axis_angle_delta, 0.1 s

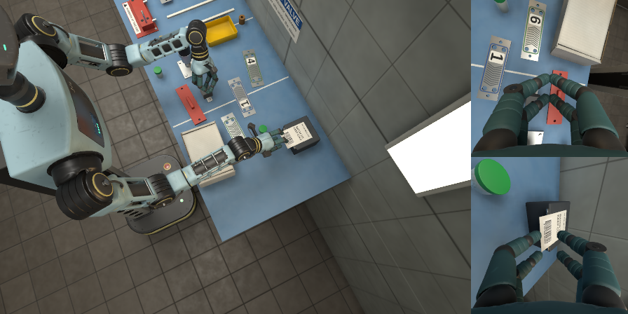R 662 -211 112, 82 -1 -58, 58 0 82, 22, tips 19 -19 132, 19 19 131, -19 20 131, -19 -19 131. L 485 92 169, -12 -42 -90, -96 -17 21, 0, tips 19 6 131, 19 -6 131, -19 -6 131, -19 6 131. Base. Camera 342 -474 1180, 12 25 -96, 90 -43 0

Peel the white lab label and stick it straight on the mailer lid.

right position: 1.5 0.0 -2.6; gripper: 2.3; thumb: 0.0 0.0 0.0; index: 0.0 0.0 -0.1; middle: 0.0 0.0 -0.1; ring: 0.0 0.0 0.0
left position: 0.0 0.0 0.0; thumb: 0.0 -0.3 -0.2; index: 0.0 0.5 -0.2; middle: 0.0 0.4 -0.2; ring: 0.0 -0.4 -0.2
base: 0.0 0.0 0.0
